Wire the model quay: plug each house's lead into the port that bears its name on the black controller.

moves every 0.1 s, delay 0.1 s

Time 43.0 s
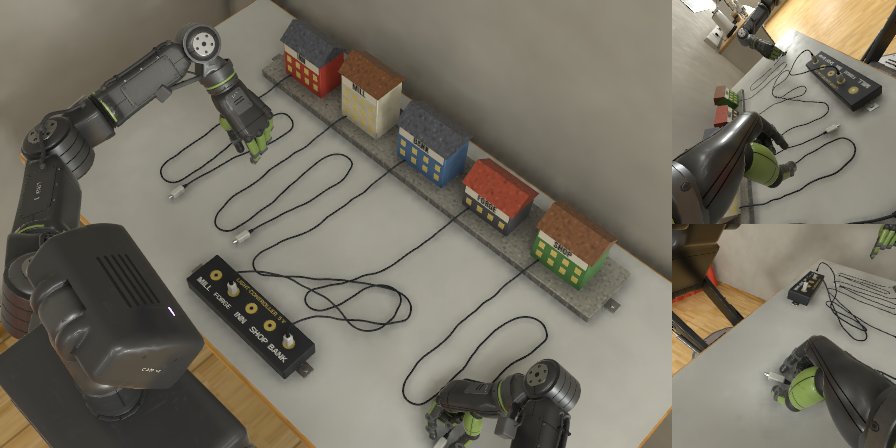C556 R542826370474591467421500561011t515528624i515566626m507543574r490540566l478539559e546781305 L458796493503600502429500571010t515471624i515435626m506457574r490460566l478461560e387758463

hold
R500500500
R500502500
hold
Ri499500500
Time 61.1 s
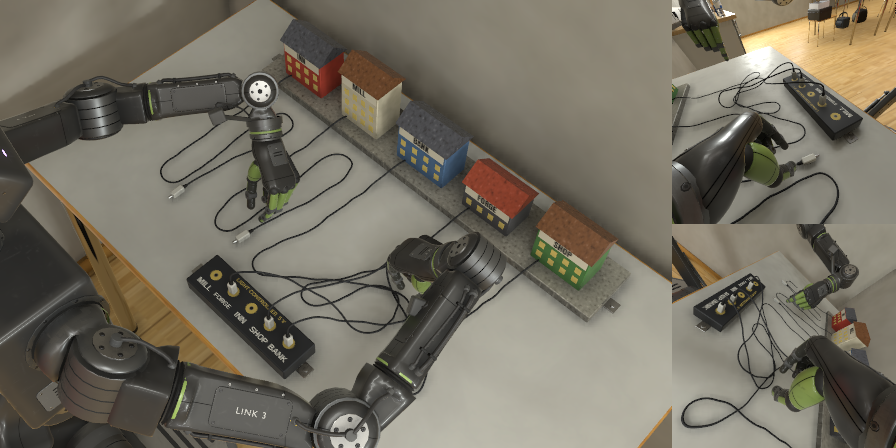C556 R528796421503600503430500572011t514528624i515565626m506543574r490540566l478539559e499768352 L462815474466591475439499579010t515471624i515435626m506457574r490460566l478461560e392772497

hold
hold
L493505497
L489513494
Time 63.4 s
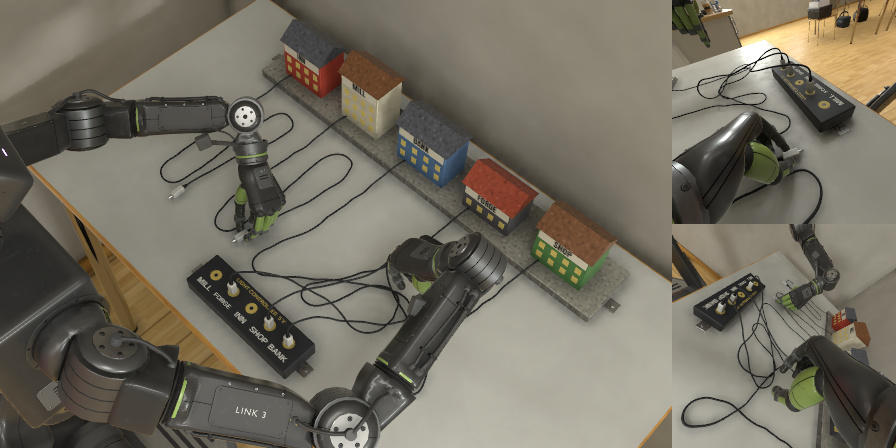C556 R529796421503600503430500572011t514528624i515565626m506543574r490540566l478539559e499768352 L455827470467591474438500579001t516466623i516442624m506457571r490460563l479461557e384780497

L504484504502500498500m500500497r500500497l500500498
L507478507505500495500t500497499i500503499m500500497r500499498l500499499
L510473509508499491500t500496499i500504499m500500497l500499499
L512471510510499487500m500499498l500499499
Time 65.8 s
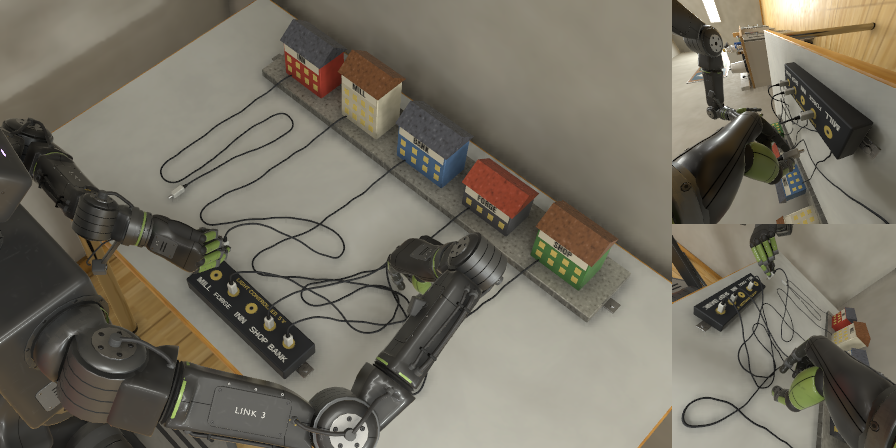C556 R529796421503600503430500572011t514528624i515565626m506543574r490540566l478539559e499768352 L447805447565552556435500576001t515465624i516442625m506455563r490457556l478458551e353796495

L489510490504500495500t501494498i501506498
L494506495t501495499i501505499m500500501l500500501
Lr500500501
L499499500l501501501
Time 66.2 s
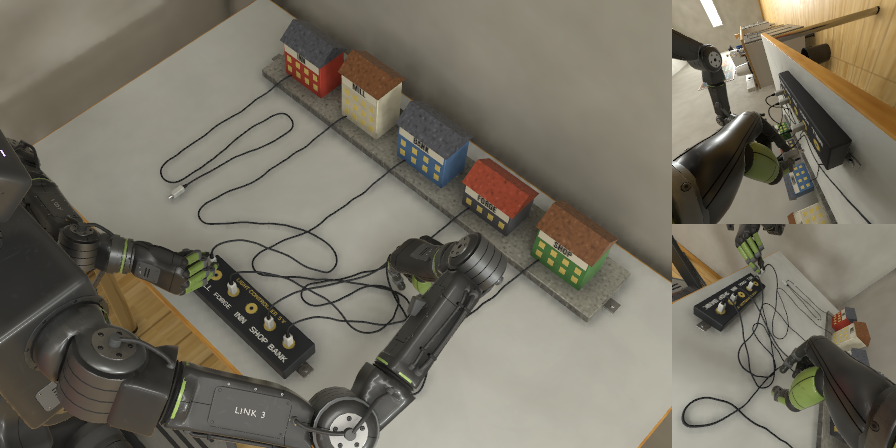C556 R529796421503600503430500572011t514528624i515565626m506543574r490540566l478539559e499768352 L443809443568542559434500576002t515466624i516442625m506455563r490457556l478458551e347801490

Lm500500501l501501501
hold
L498499500
L499501500
L500505501498500498500
L500508501
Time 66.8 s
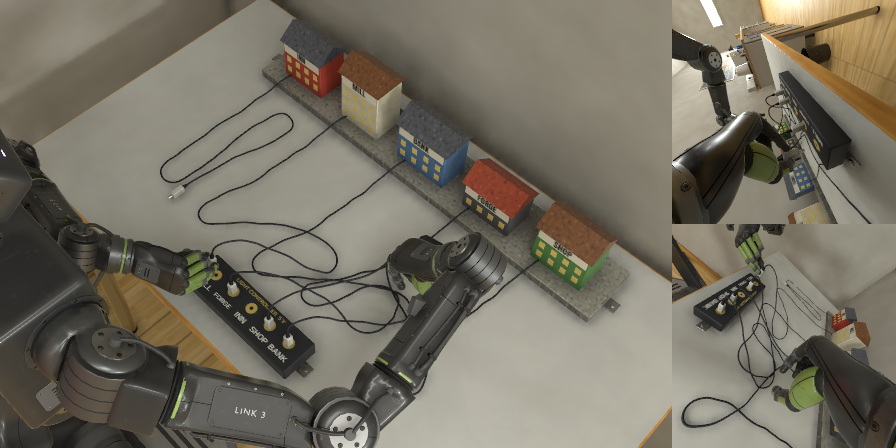C556 R529796421503600503430500572011t514528624i515565626m506543574r490540566l478539559e499768352 L443810443568542559435500576002t515466624i516442625m506455564r490457557l479459552e347801490

L499509501498499498500
L499508501
L499507500
L499505500
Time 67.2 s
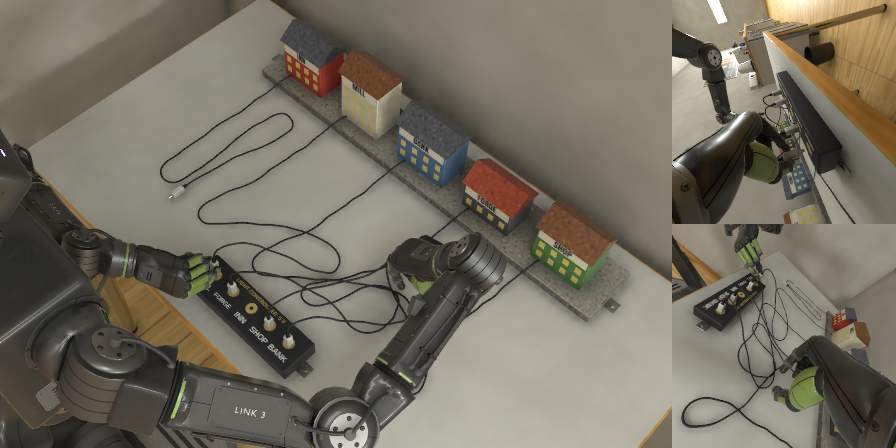C556 R529796421503600503430500572011t514528624i515565626m506543574r490540566l478539559e499768352 L443813443569542559434504575002t515466624i516442625m506455565r490457557l479459552e344802489

L499504500
L499503500
L498503500
Li501507498
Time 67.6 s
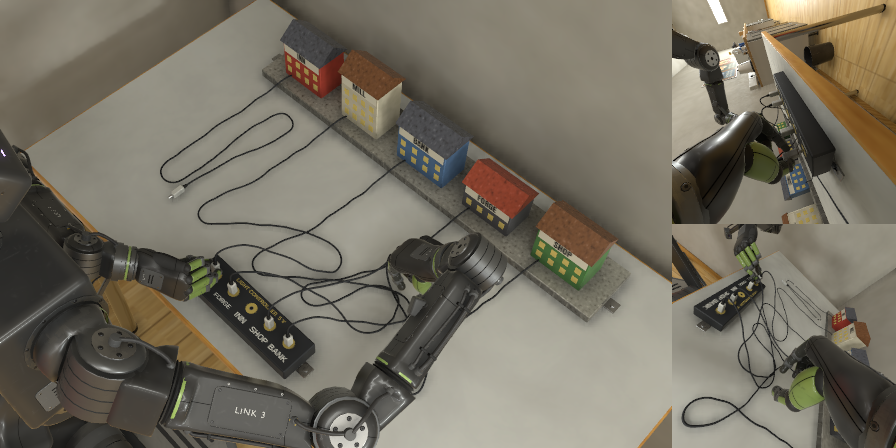C556 R529796421503600503430500572011t514528624i515565626m506543574r490540566l478539559e499768352 L443815443569542559434504575002t515466624i516442625m506455565r490457557l479459552e343802488

L498502500t503493498i501508497
L497502500t503492498i501509497m500500499l500499499
L497502499t503490497i501510496r499500499
Lt503488497i501511496
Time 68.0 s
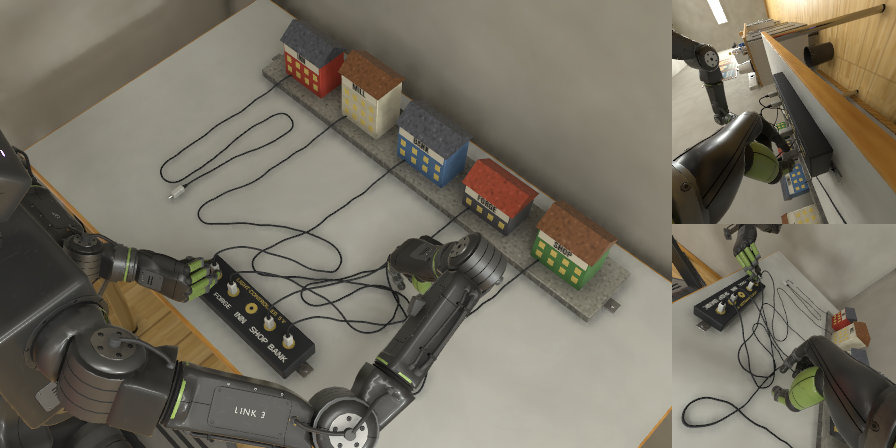C556 R529796421503600503430500572011t514528624i515565626m506543574r490540566l478539559e499768352 L443816443569542559434504575002t514466624i516443625m506455564r490457557l478459552e342802488

L498501500t503487496i502512495m500500499
Lr500499499
Lt504487496
hold
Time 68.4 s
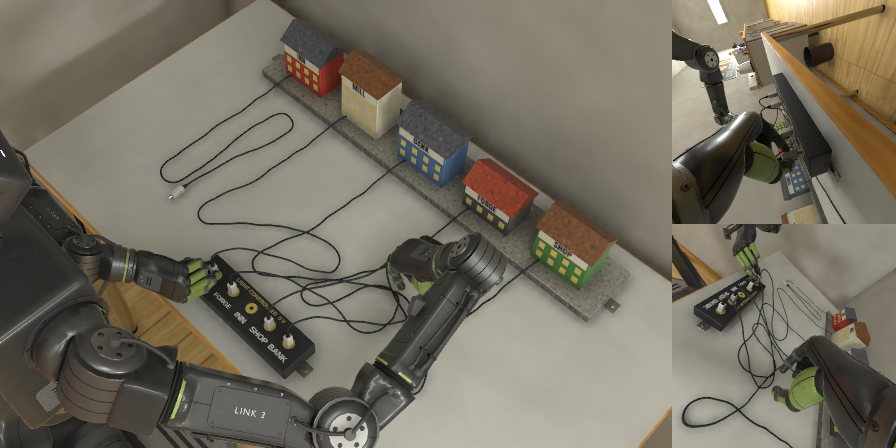C556 R529796421503600503430500572011t514528624i515565626m506543574r490540566l478539559e499768352 L442816443569542559434504575001t514465624i516443625m506455563r490457556l478458551e342803488

Lt505481493i504519492
L499502501t505476490i505523489
L499504502t505476490i503525488
L498505503
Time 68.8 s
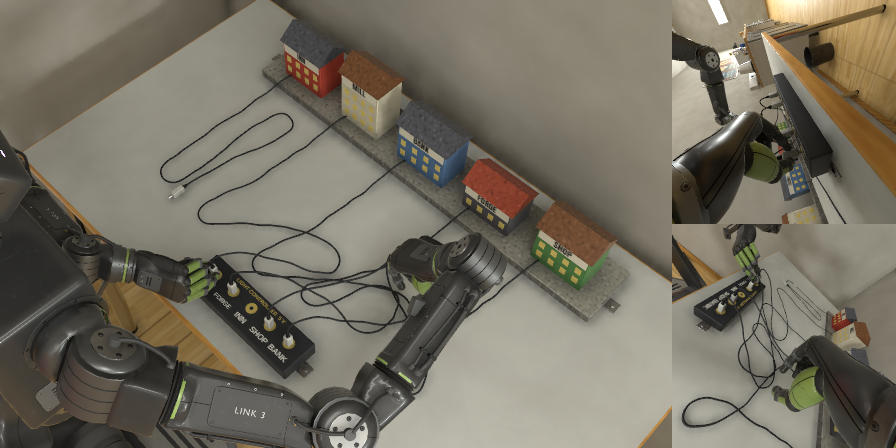C556 R529796421503600503430500572011t514528624i515565626m506543574r490540566l478539559e499768352 L442816442569542558434504575000t515464624i519442625m506455563r490457556l478458551e342803488

L498504502
L498506503
L499507503
L499507504
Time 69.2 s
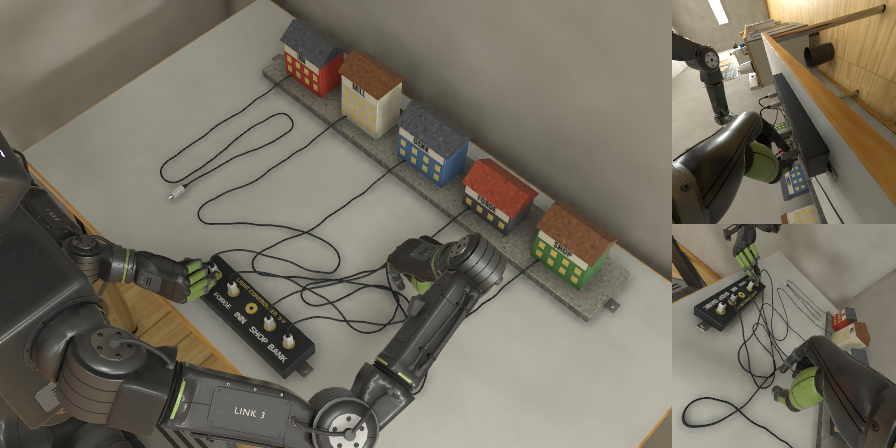C556 R528796421503600503430500572011t514528624i515565626m506543574r490540566l478539559e499768352 L442817443570542558434505575000t514464624i516442625m506455563r490457556l478458551e341802488

L499508504
L499509504
L499510504
L499508504
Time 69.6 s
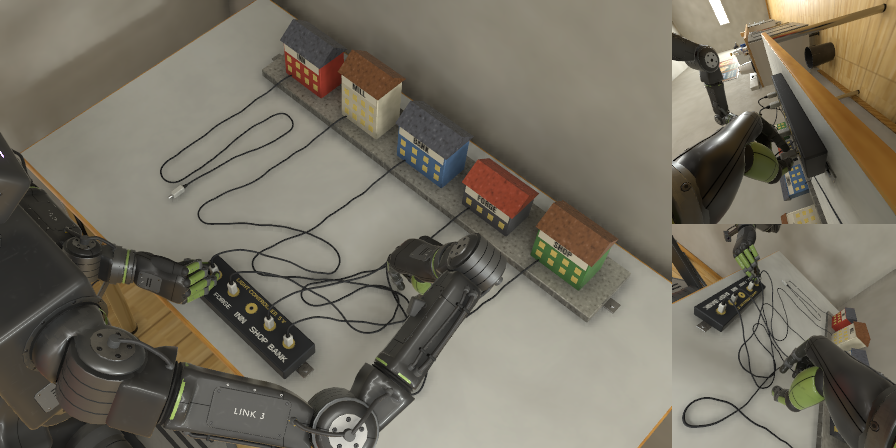C556 R528796421503600503430500572011t514528624i515565626m506543574r490540566l478539559e499768352 L442818443570541558434505575000t514464624i516442625m506455563r490457556l478458551e340802487

L498508503t508477491
hold
L498508504
hold
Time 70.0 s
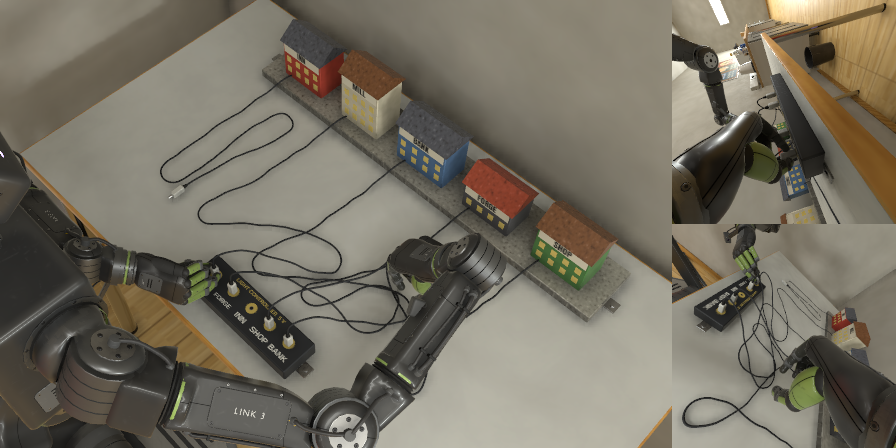C556 R528796421503600503430500572011t514528624i515565626m506543574r490540566l478539559e499768352 L442818443570541558435505575000t513464623i516442625m506455563r490457556l478458551e340803487

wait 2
L498506503t504488496i502513495
L498504503t500500499i500501500
L499502502t500502500i500498500
L499500500t501505500i500497499
L499498499t501507501i500496500m500500502r500501502l500501501
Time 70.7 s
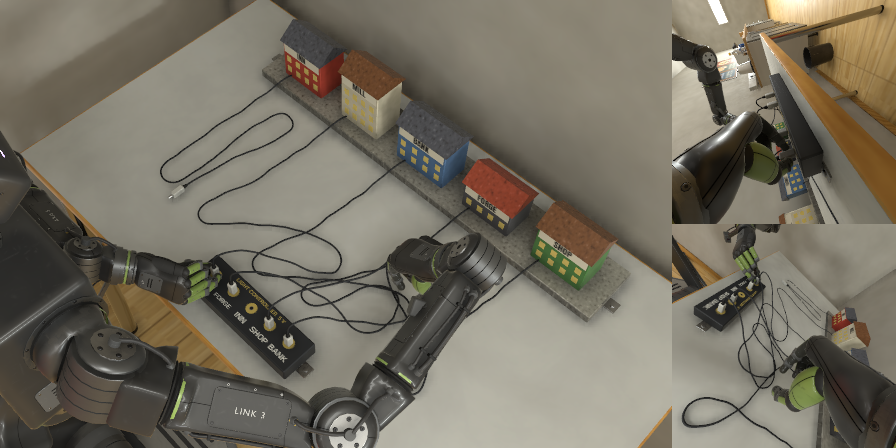C556 R528796421503600503430500572011t514528624i515565626m506543574r490540566l478539559e499768352 L442819443569542558434504575002t513464623i515439626m507455563r490457556l478458551e340803487

L499496498t501506501i499496500m500503504r500500504l501502505
L499490499t501503501m500501507r500501504l500501503
L500483502498500501500i500499500m500500504l501502503e510494509
L504479507494500505500m500500503r500503504l501502503e518488516
